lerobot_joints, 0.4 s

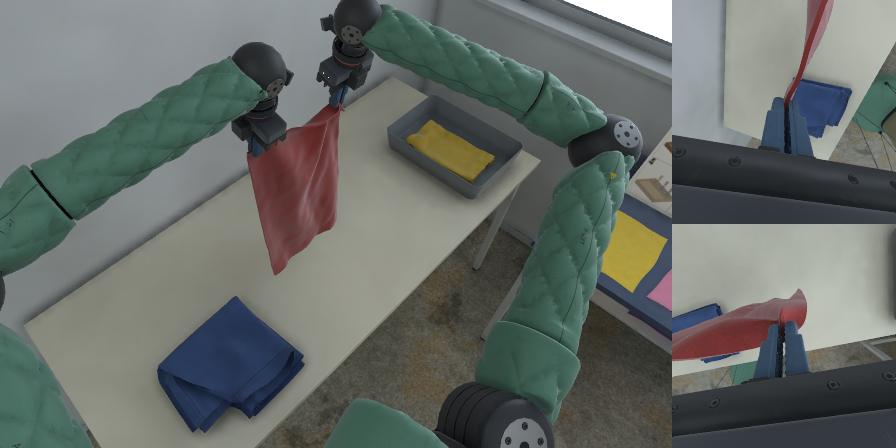R joints 123 65 -99 103 101 -93 29, 751 -437 580, 25 5 -97, 17 -99 -1, 5. L joints 117 7 -89 88 101 -95 2, 718 -218 584, 25 5 -97, -95 -17 -25, 3. Torso joints 727. Base. Camera 95 22 1219, 48 -33 -81, -57 -82 -1
{"right_j1.pos": 122.5, "right_j2.pos": 64.7, "right_j3.pos": -99.0, "right_j4.pos": 102.6, "right_j5.pos": 100.8, "right_j6.pos": -93.5, "right_j7.pos": 28.7, "right_grip.pos": 5, "left_j1.pos": 116.5, "left_j2.pos": 6.6, "left_j3.pos": -89.5, "left_j4.pos": 88.1, "left_j5.pos": 101.1, "left_j6.pos": -94.5, "left_j7.pos": 1.8, "left_grip.pos": 3, "t1.pos": 727.2, "forward.pos": 0.0, "left.pos": 0.0, "turn_left.pos": 0.0}

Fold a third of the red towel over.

{"right_j1.pos": 122.5, "right_j2.pos": 64.7, "right_j3.pos": -99.0, "right_j4.pos": 102.6, "right_j5.pos": 100.8, "right_j6.pos": -93.5, "right_j7.pos": 28.6, "right_grip.pos": 6, "left_j1.pos": 116.6, "left_j2.pos": 6.6, "left_j3.pos": -89.5, "left_j4.pos": 88.1, "left_j5.pos": 101.0, "left_j6.pos": -94.5, "left_j7.pos": 1.9, "left_grip.pos": 0, "t1.pos": 727.2, "forward.pos": 0.0, "left.pos": -0.1, "turn_left.pos": 0.0}
